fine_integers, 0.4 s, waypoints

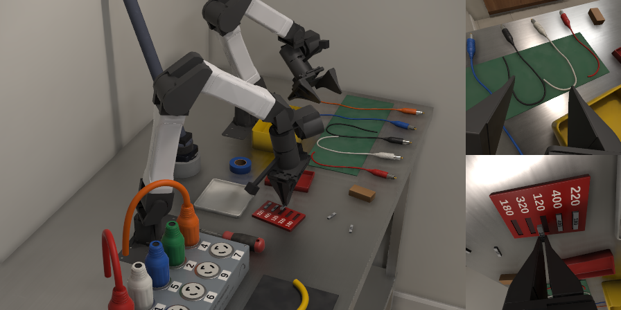R 318 -83 36, 13 22 -97, -98 20 -9, 5. L 291 350 113, 71 -39 -59, -53 -85 -8, 75. Camera 787 -1552 1111, -32 79 -52, 92 39 1
31774,-8329,3579,-18365,22308,1289,525,29063,34988,11334,25374,-7831,13127,7500

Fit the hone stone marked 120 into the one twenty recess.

31320,-8266,2856,-18365,22308,1289,335,29061,34991,11337,25374,-7832,13128,7500
